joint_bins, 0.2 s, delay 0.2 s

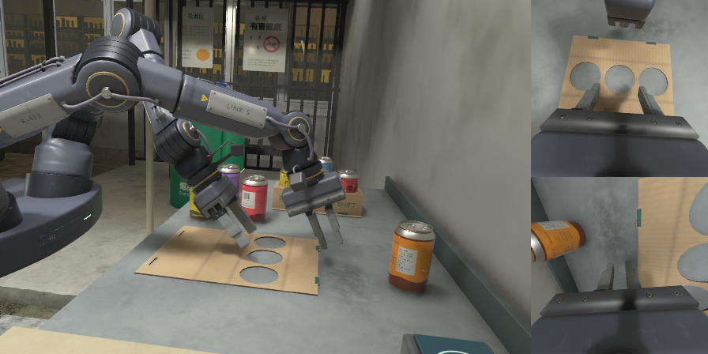R joints -7 69 12 43 -46 53 -57, 748 -96 873, 42 -3 -91, -90 7 -42, 20. L joints -38 59 -5 88 -80 31 95, 583 -84 868, 64 -4 -77, -7 -100 -1, 69. Torso joints 479. Base. Camera 654 -803 1142, -5 98 -21, 100 7 6

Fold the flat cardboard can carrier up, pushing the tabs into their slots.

128 127 128 129 128 128 129 47 128 127 128 129 128 128 128 160 128 128 128 128
